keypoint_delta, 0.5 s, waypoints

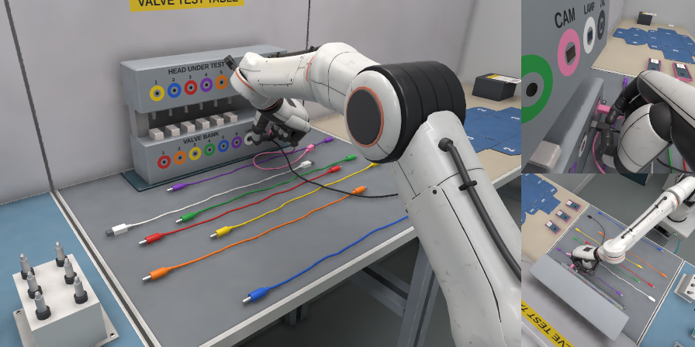R 26 411 1001, -26 87 41, 82 -2 57, 1, tips 24 50 154, 26 81 157, 9 64 89, -15 61 80, -31 59 73. Base. Camera 1312, 1 45 89, 100 -1 0

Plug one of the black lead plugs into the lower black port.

R495500502507500505501500498t503519491i504480488m500500500r500500500l501500501 B500500500
